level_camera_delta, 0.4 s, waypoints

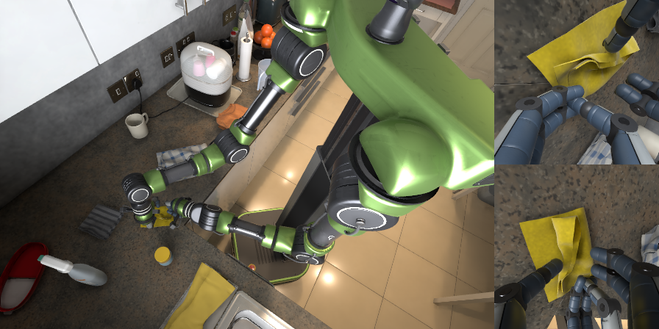R -284 951 365, -2 93 35, -3 -36 93, 32, tips 0 -25 145, 12 24 147, -12 24 146. L -230 978 392, -56 79 26, -72 -61 33, 0, tips 0 -3 141, 12 0 143, -12 0 144. Base. Camera 1903, 7 84 54, 100 -9 0

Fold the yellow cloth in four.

R497497502478500499500t500500500i500500500m500500500 L501506500500500499500t500481487i500514492m500517490 B500500500
